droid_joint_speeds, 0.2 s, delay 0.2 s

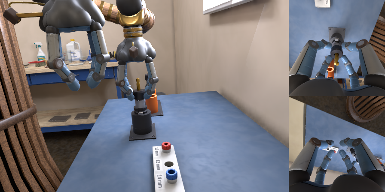R joints 55 79 -88 131 83 -98 -7, 513 -190 243, 0 0 -100, 13 99 0, 32, tips 0 -26 179, 26 0 179, 0 26 179, -26 0 178. L joints 35 69 -92 117 70 -98 144, 556 48 144, 0 0 -100, -44 -90 0, 51, tips 0 35 178, 35 0 179, 0 -35 179, -35 0 179. Torso joints 395. Camera 795 -589 330, -31 91 -28, 95 30 -9

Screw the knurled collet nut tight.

[0.00, 0.00, 0.00, 0.00, 0.00, 0.00, 0.00, 0.83, 0.000, 0.000, 0.000, 0.000, 0.000, 0.000, 0.000, 0.000, 0.000, 0.000, 0.000, 0.000, 0.00, 0.00, 0.00, 0.00, 0.00, 0.00, 0.00, 0.81, 0.000, -0.012, 0.000, -0.013, 0.000, 0.001, 0.000, 0.018, 0.001, 0.014, 0.000, 0.001, 0.000]
